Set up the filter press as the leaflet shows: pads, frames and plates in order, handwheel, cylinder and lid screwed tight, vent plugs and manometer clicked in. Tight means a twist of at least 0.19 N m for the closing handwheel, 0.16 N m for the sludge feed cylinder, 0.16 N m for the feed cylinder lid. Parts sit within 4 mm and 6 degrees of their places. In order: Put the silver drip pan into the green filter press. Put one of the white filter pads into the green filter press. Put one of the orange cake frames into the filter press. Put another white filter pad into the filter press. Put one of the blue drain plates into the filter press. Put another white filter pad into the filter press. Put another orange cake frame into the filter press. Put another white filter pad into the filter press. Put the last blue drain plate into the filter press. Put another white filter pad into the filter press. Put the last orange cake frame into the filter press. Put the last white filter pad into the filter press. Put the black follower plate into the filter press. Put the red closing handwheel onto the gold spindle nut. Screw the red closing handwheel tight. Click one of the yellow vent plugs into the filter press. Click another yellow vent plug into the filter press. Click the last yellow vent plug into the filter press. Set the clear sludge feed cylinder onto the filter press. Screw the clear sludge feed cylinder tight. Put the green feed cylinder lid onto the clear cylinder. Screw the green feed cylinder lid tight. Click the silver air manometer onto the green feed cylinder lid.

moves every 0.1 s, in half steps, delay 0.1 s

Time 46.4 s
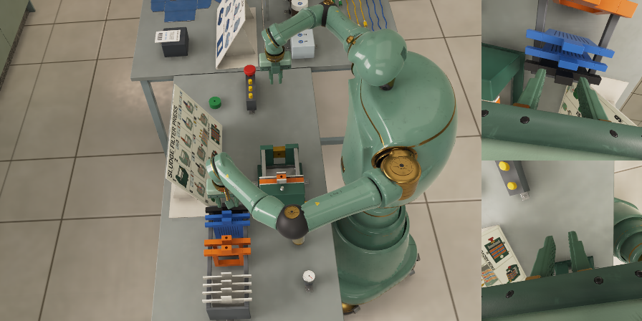C555 R508838579500600500600500503021e557802628 L462855455501600500400501497046e514790406

hold
hold
hold
L500518500
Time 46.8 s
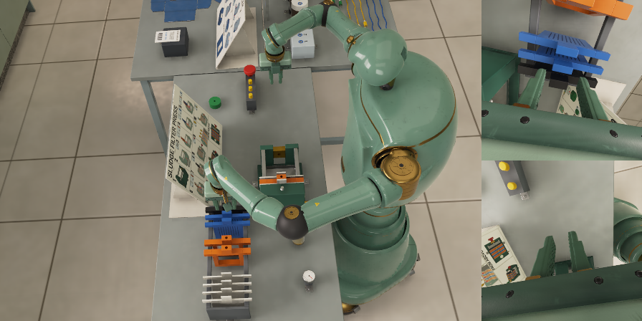C555 R508838579500600500600500503021e557802628 L462856454500600500400500497046e514791406

L500536500
L500542500
L500538500
L502526500
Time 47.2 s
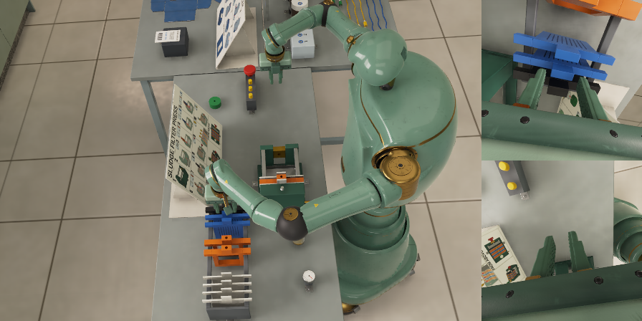C555 R508838579500600500600500503021e557802628 L462863454500600500400500497046e514795407

L502514501500500500460
L500504500500500500460
L500500500500500502469
hold
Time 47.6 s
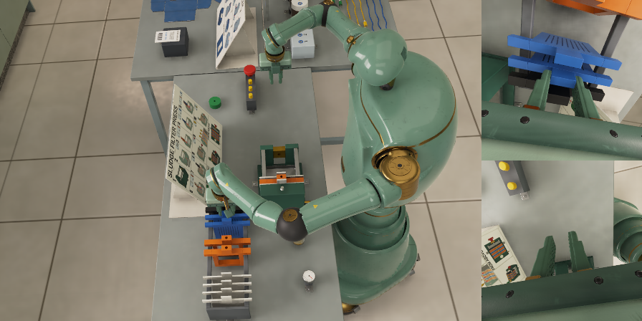C555 R508838579500600500600500503021e557802628 L462866454500600500400500497032e514797407

L500500500500500500500
hold
hold
L502500500
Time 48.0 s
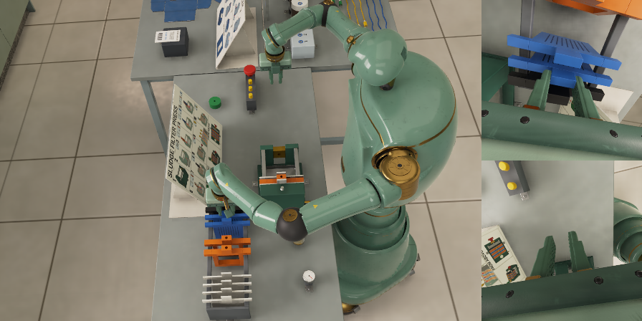C555 R508838579500600500600500503021e557802628 L462866454500600500400500497032e514797407

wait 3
L500476500
L500448498
L500410498
L504386501
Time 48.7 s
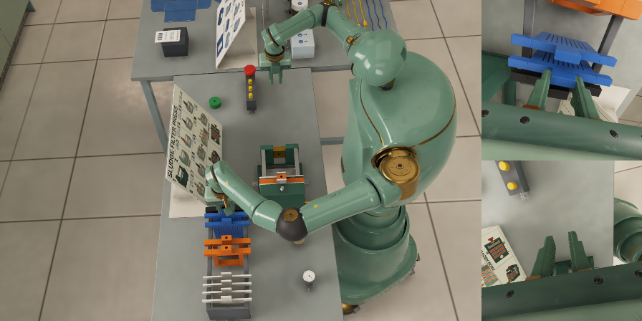C555 R508838579500600500600500503021e557802628 L462856454500600500400500497032e514791405

L507372504
L515374511
L538386528
L563402547
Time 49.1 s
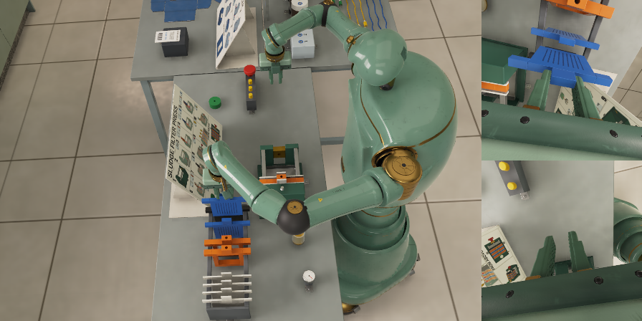C555 R508838579500600500600500503021e557802628 L464833456499600501400500497032e515776404

L585426564
L600448574
L608476579
L610500580
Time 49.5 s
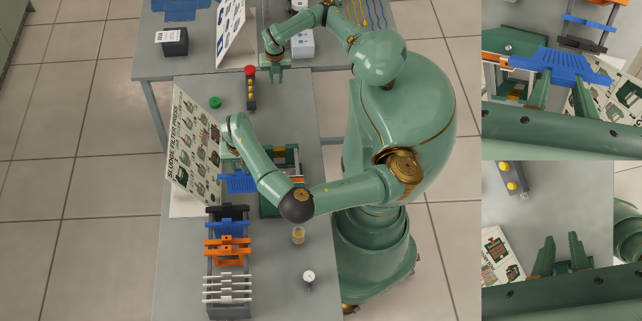C555 R508838579500600500600500503021e557802628 L485818472499600500400499497032e516765407

L608518579
L600524572
L577522555
L552518537
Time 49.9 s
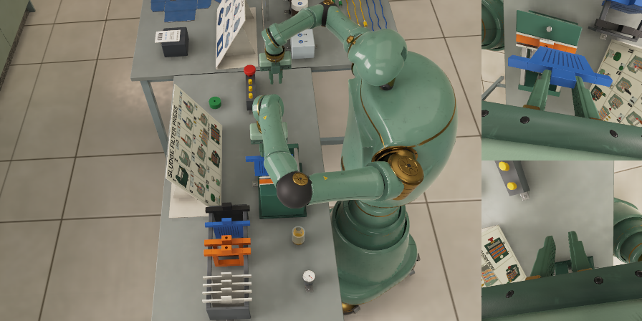C555 R508838579500600500600500503021e557802628 L505823487499600500400499497032e514762416

L528510520
hold
hold
L502498500
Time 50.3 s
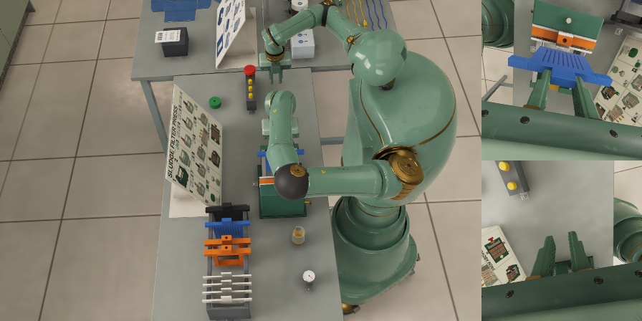C555 R508838579500600500600500503021e557802628 L508824489500600500400500497032e513762418

L502502500
L502520501
L503544503500502498500
L503578503
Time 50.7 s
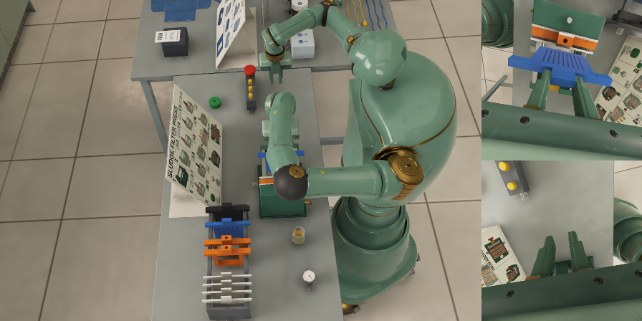C555 R508838579500600500600500503021e557802628 L508829490500600500400500498032e512765419

L500602502
L500602500
L502588500
L502566500
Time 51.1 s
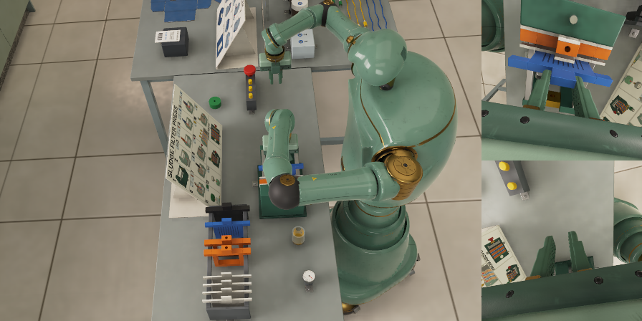C555 R508838579500600500600500503021e557802628 L508850490501600500400501498032e509779420

L501546496
L501524487
L502508481
L503500487
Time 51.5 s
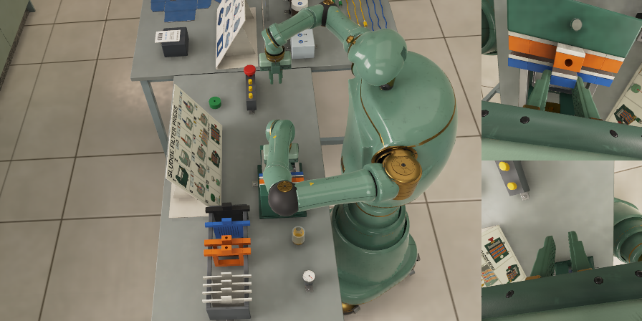C555 R508838579500600500600500503021e557802628 L508857487501600500400501498032e510784419

hold
hold
L500500498500500500515
hold
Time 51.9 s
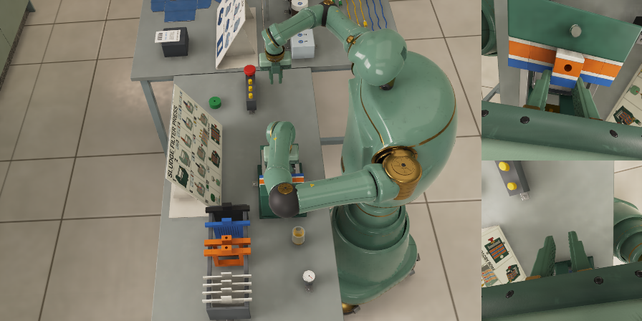C555 R508838579500600500600500503021e557802628 L508857487500600500400500498047e510784418

hold
L502498501
L502488501
L502472500
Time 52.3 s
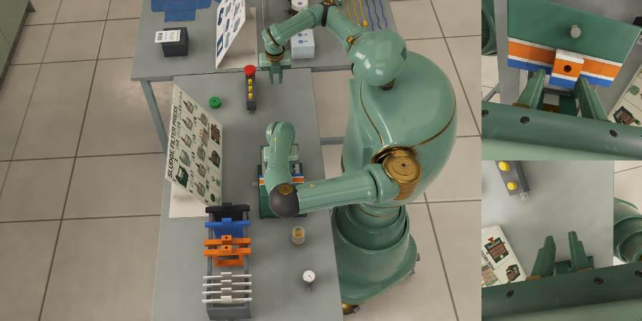C555 R508838579500600500600500503021e557802628 L508856487501600500400501498047e510783418

L496462493
L492464483
L480472460
L465484430
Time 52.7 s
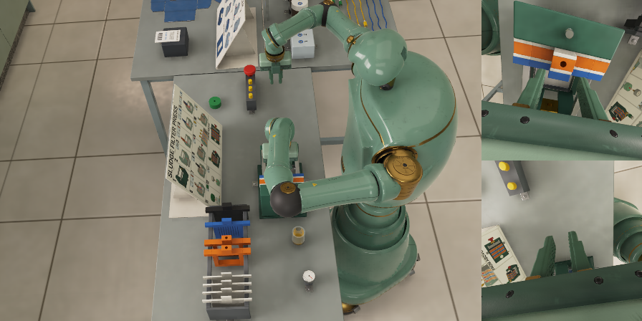C555 R508838579500600500600500503021e557802628 L506849483500600500400500498047e511778413

L451494407
L445504394
L443508390
L443510390498500500500
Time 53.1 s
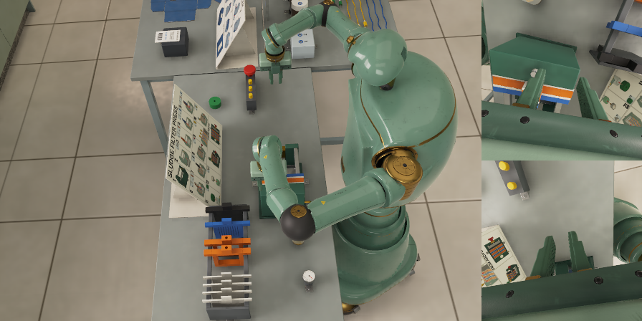C555 R508838579500600500600500503021e557802628 L495849462501600501400501498047e519781395

L443512390
L443512390
L443512390
L443510390
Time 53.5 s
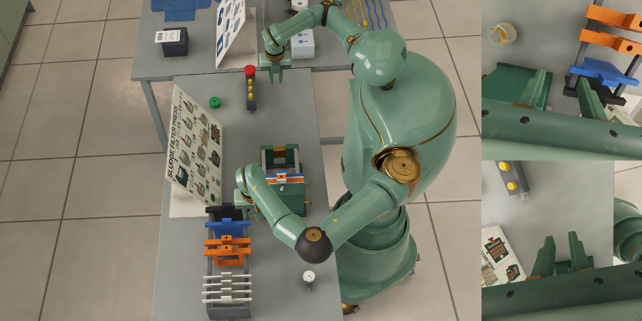C555 R508838579500600500600500503021e557802628 L483852438501600501400501498047e527785383

L443512390499498502500
L443512390
L443510392
L444510398498500500500
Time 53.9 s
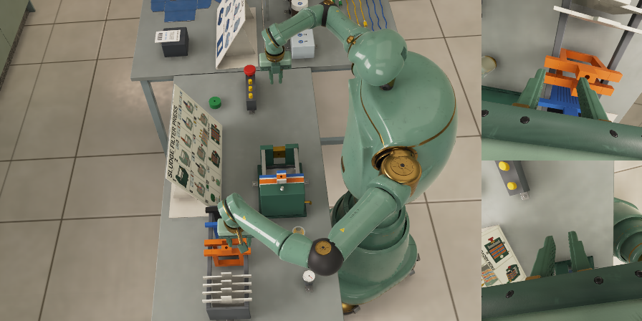C555 R508838579500600500600500503021e557802628 L469855412501600501400501497047e532788379

L455508416
L467506440
L481502465
L493500487
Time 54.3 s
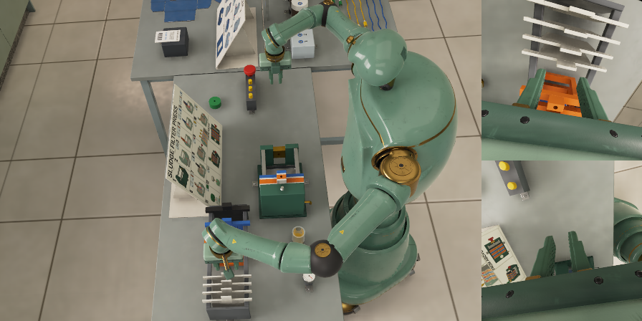C555 R508838579500600500600500503021e557802628 L464856400501600500400501497047e531790379

hold
hold
hold
hold
L499498502
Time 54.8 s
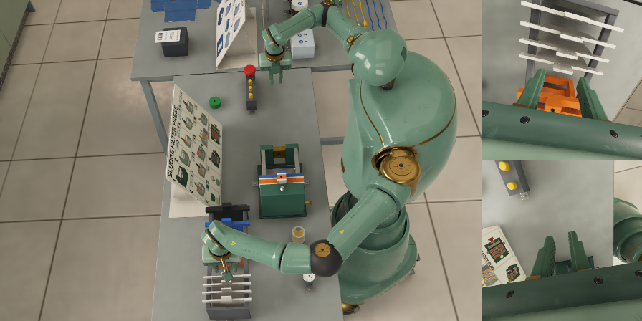C555 R508838579500600500600500503021e557802628 L464856400500600500400500497047e531790379

hold
hold
hold
L500516502
L500534502
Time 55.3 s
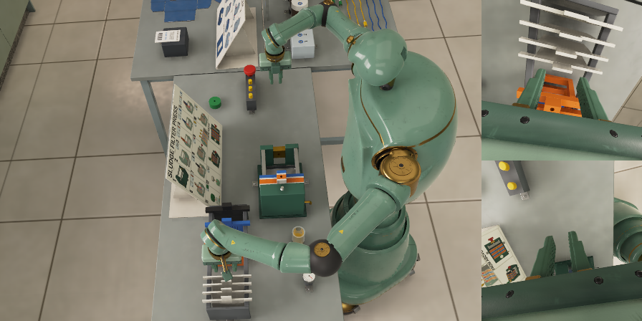C555 R508838579500600500600500503021e557802628 L463856400500600500400500497047e531791380

L500542502
L502538500500500502500
L502526500
L502514500500500500460
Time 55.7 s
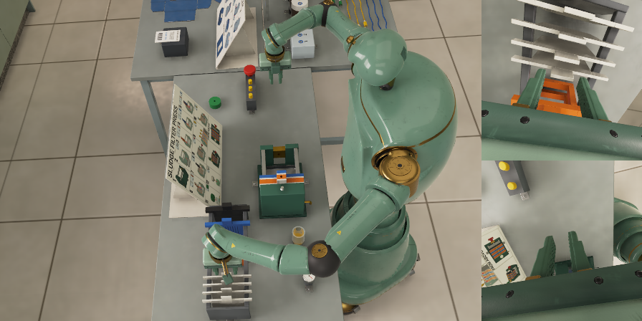C555 R508838579500600500600500503021e557802628 L463865401500600500400500497047e531795380

L500506500500500500460
L500502500500500500460
L502500500500500500490
L502500500500500500490
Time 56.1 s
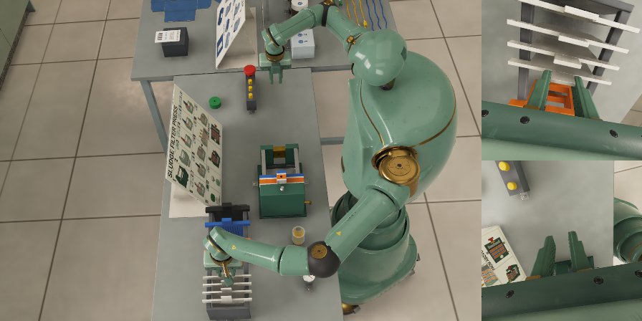C555 R508838579500600500600500503021e557802628 L463866401500600500400500497031e530795381

L502500500500500500490
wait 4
L500476500
L500448500e504468493
L500410500
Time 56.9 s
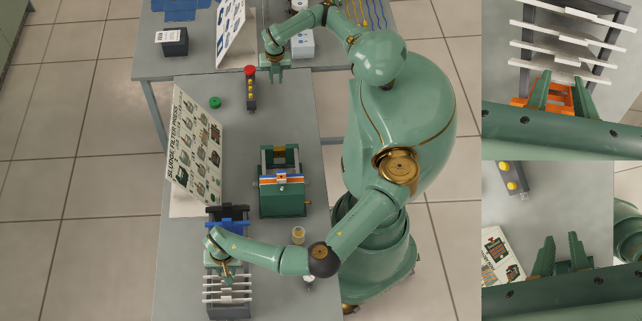C555 R508838579500600500600500503021e557802628 L463861401499600500400499497031e531792380

L502386500
L503382505
L510392514
L523404542
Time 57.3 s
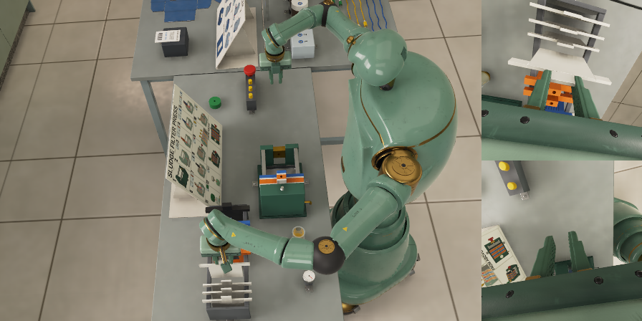C555 R508838579500600500600500503021e557802628 L465835403499600500400499497031e532781378

L536414572
L548430595
L556446610
L559462615500500498500e488456526
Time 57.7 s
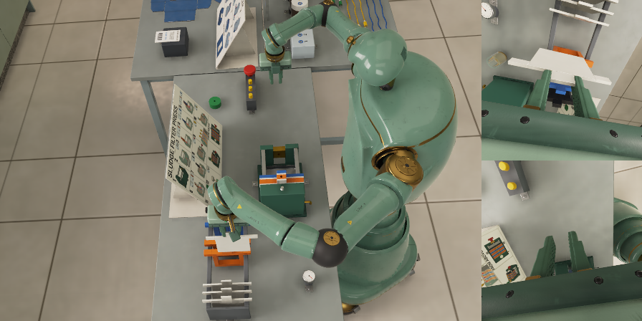C555 R508838579500600500600500503021e557802628 L474821424499600500400499497031e532772380

L562472619e483458531
L562482621e476464539
L563492623
L563500623
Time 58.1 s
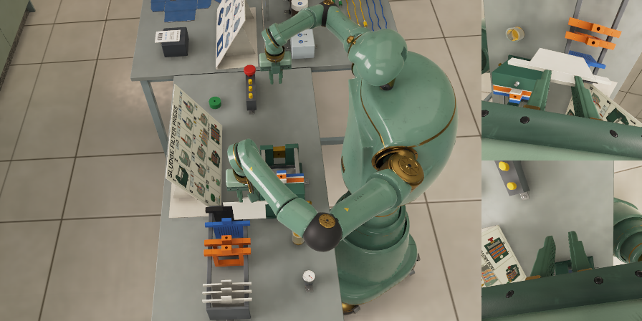C555 R508838579500600501600500503021e557802628 L487818449499600499400499497031e527764388

L563508625
L563512623
L563516623
L562520619
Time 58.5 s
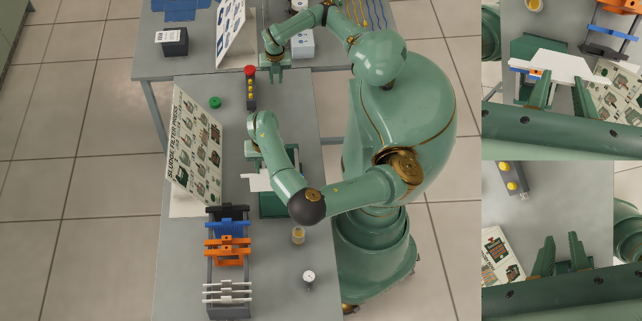C555 R508838579500600501600500503021e557802628 L498820472500600499400500497031e519759404

L557520610
L545516586
L531512558
L516506531
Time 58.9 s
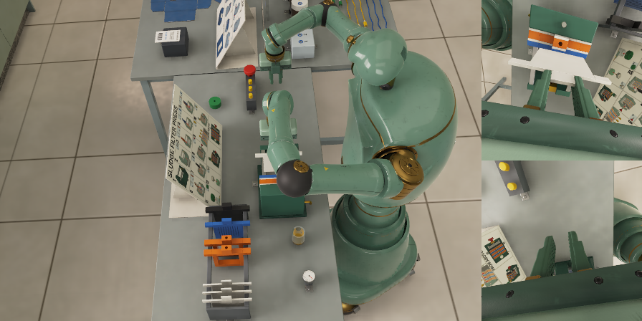C555 R508838579500600500600500503021e557802628 L507824490500600499400500497031e514758420

hold
hold
hold
hold
hold
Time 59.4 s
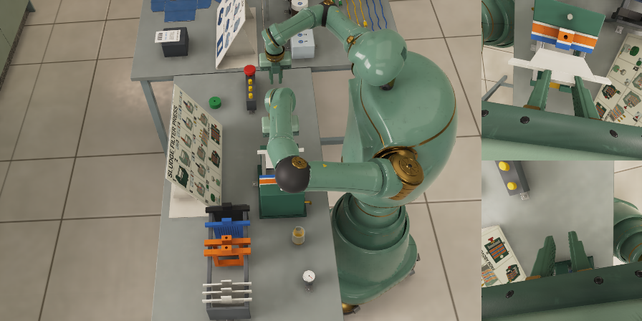C555 R508838579500600500600500503021e557802628 L508824492500600500400500497031e514758421

L501500498
hold
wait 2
L502522500
L501548498502500500500
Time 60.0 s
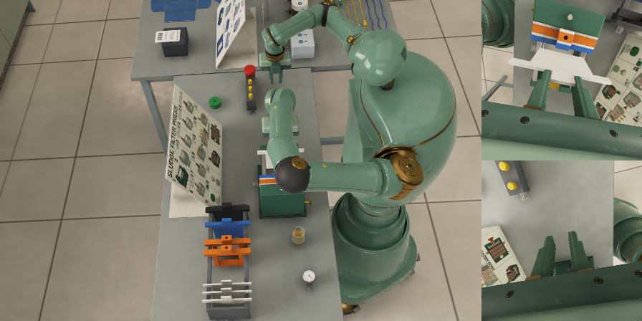C555 R508838579500600500600500503021e557802628 L508825491500600500400500497031e514759421

L500582498
L500606498
L502604501
L502588501
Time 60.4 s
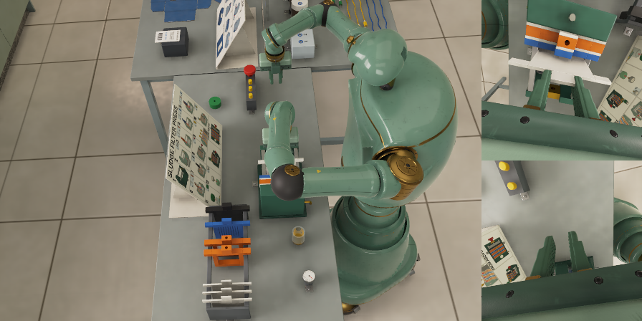C555 R508838579500600500600500503021e557802628 L508846491500600500400500497031e510772422

L502566500
L502546500
L502524500
hold
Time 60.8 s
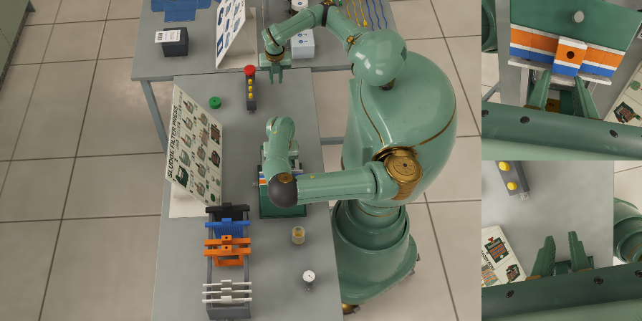C555 R508838579500600500600500503021e557802628 L508857491500600500400500497031e509780423

hold
hold
L500502500500500500515
hold
hold
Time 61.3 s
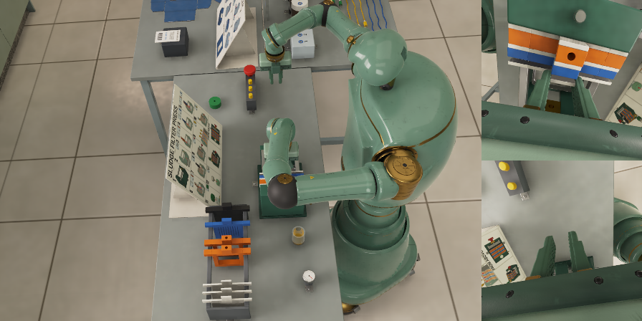C555 R508838579500600500600500503021e557802628 L508857491500600500400500497046e509780423

hold
L502494500
L502478500
L499462496
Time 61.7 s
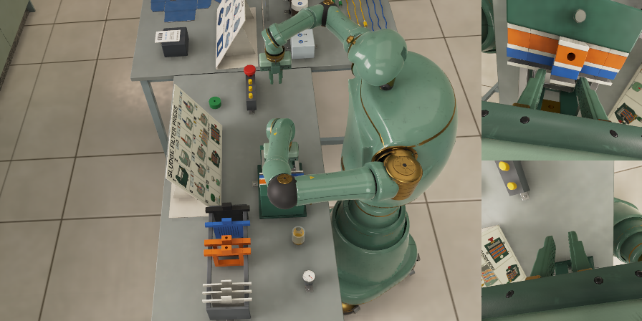C555 R508838579500600500600500503021e557802628 L508855491500600500400500497046e509779423

L490458486
L478464470
L455478443
L437490417
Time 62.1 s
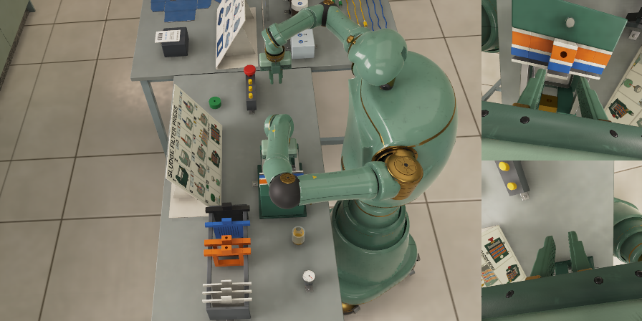C555 R508838579500600500600500503021e557802628 L505848486500600500400500497046e511775415

L425500401
L421506396
L421510396
L421508396
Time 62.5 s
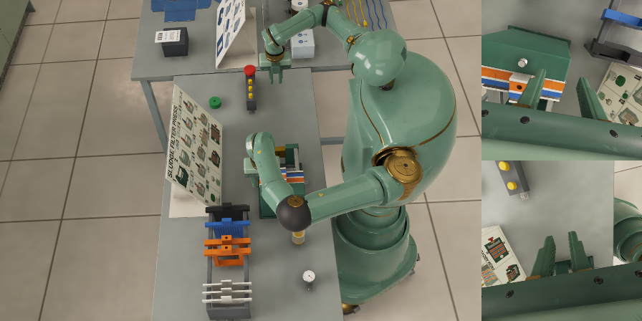C555 R508838579500600500600500503021e557802628 L489849465500600501400500497046e517779399

L421508396
L421510396
L424514399
L428516408499500502500
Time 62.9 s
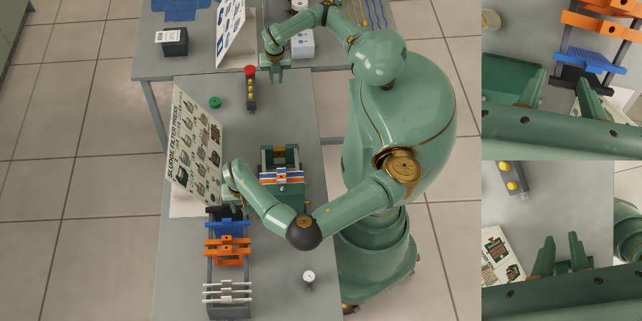C555 R508838579500600500600500503021e557802628 L472851443501600501400501497046e521783391

L447522433
L470524460
L486514483
hold
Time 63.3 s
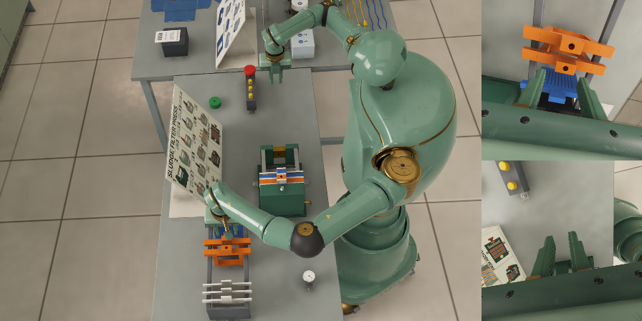C555 R508838579500600500600500503021e557802628 L463856430500600501400500497046e521787391

hold
hold
hold
hold
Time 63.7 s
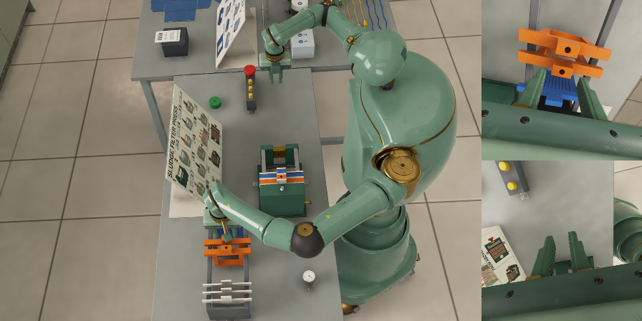C555 R508838579500600500600500503021e557802628 L462856430500600500400500497046e521787391

L500516502
L500534502
L500542502
L500538500
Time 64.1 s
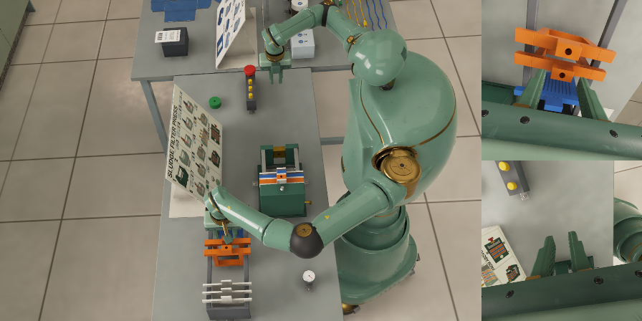C555 R508838579500600500600500503021e557802628 L462863430500600500400500497046e521790392

L500526500
L502514500500500500460
L502504500500500500460
L500500500500500500468
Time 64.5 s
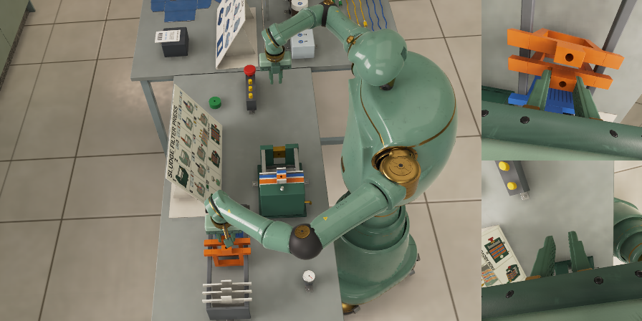C555 R508838579500600500600500503021e557802628 L462866430500600500400500497032e521793392

hold
hold
L502500500
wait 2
L502480500
L500454500
L500418500
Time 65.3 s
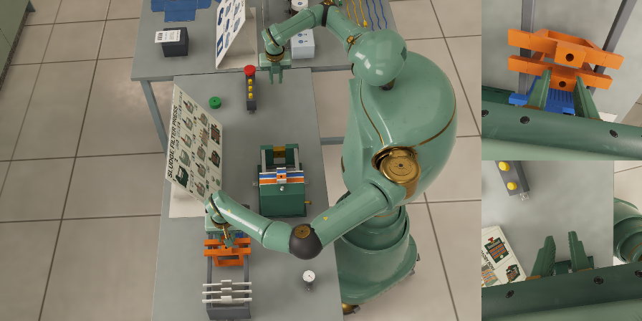C555 R508838579500600500600500503021e557802628 L462861430500600500400500498032e521790392

L502394500
L503384503
L506386509e504436501
L521396528e502434508
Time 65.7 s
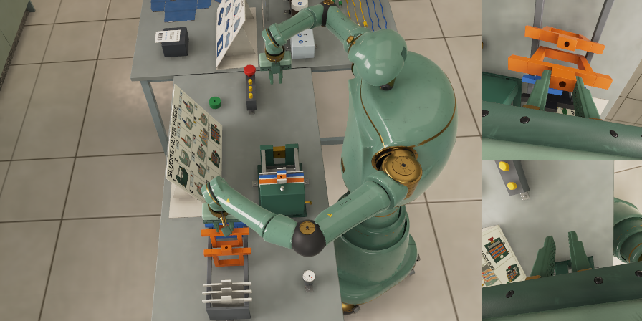C555 R508838579500600500600500503021e557802628 L463839431500600501400500497032e522778390

L539406550
L555422573
L564438587
L571458596
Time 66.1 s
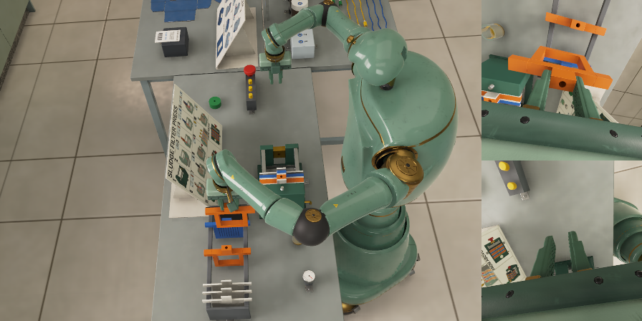C555 R508838579500600500600500503021e557802628 L471823443500600500400500497032e523766393

L574472601
L577486605
L577498605
L577508605
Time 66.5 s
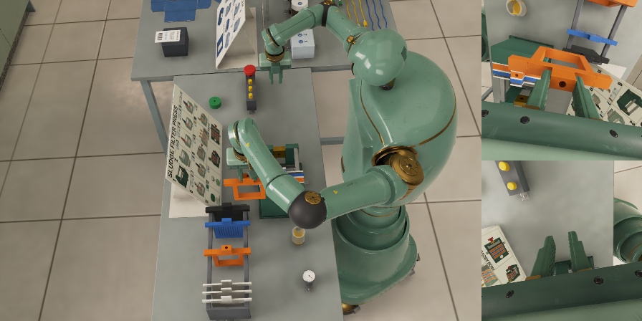C555 R508838579500600501600500503021e557802628 L488818467500600500400500497032e520759402

L577514605
L576518601
L570520592
L552518570
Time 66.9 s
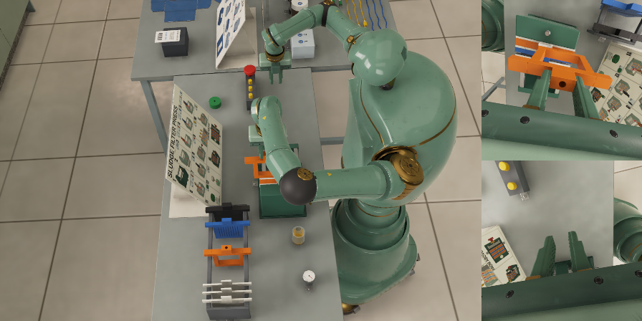C555 R508838579500600501600500503021e557802628 L503822488500600500400500497032e516756418

L536514547
L518506524
hold
hold
